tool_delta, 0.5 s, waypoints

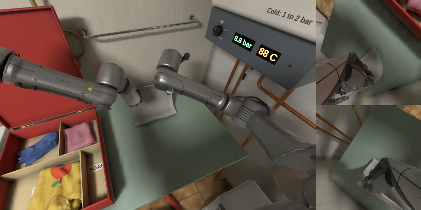R 53 461 603, -20 50 84, 34 84 -42, 0, tips 17 40 135, 24 53 135, 9 53 136, -11 52 132. L -119 463 521, -1 47 88, -45 -79 42, 0, tips 17 -42 135, 26 -54 136, 2 -53 136, -12 -50 131. Base. Head -12 46. Camera 646, 0 72 69, 100 0 0

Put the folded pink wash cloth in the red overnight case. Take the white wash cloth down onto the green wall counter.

R478511603473497494501t504534484i496482492m497489494r500500500 L542497597525507490500t504467485i494519491m503510494r500499500 B500500500
